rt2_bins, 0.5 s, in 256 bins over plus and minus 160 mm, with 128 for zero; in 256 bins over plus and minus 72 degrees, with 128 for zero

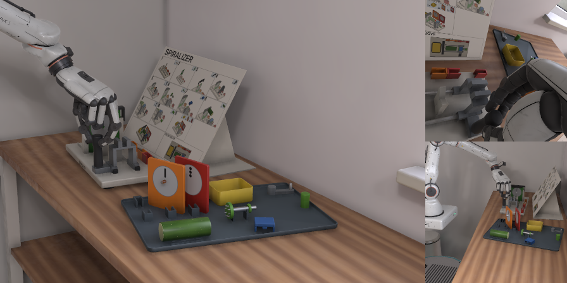R 551 189 938, 1 1 -100, 75 -66 0, 21, tips 22 46 176, 34 88 178, 9 88 177, -14 60 81, -31 59 73. Base. Camera 74 -1493 1450, 42 86 -29, 90 -43 2

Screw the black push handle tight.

0 130 128 128 127 127 28 243 128 128 128 128 128 128 128 128 128 128 128 128 128 128 128 128 128 128
